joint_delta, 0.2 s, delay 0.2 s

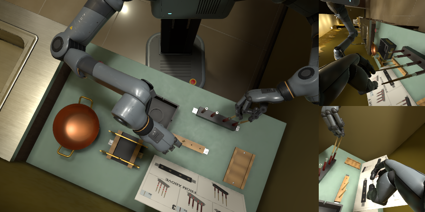R joints 42 54 -29 120 69 -69 10, 568 -88 288, 9 12 -99, 64 75 15, 4, tips 17 32 108, 25 60 109, 6 44 75, -13 40 67. L joints 2 62 2 116 -72 61 69, 486 186 278, 72 -28 -64, 36 93 -1, 20, tips 17 -28 123, 25 -65 124, 6 -65 125, -13 -40 67. Torso joints 704. Base. Camera 594 -114 1159, -16 0 -99, 0 100 0

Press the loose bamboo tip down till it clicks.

R500501501501500500500499t500500500i500500500m500500500r500500500 L496499494500493497497501t500500500i500499501m500500500r500500500 B500500500
